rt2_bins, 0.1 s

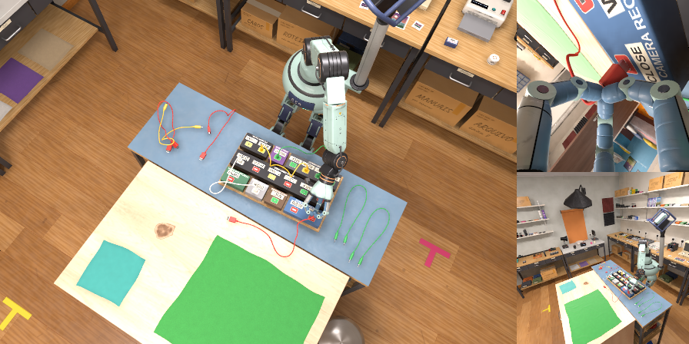R 587 334 90, 78 14 -60, -38 88 -28, 0, tips 0 -8 133, 6 3 130, -6 7 134. Base. Camera 1095 351 1626, -34 -18 -92, -52 85 2

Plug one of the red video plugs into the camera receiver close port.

0 127 128 126 128 128 128 255 128 128 128 127 128 127 128 128 128 128 128 128
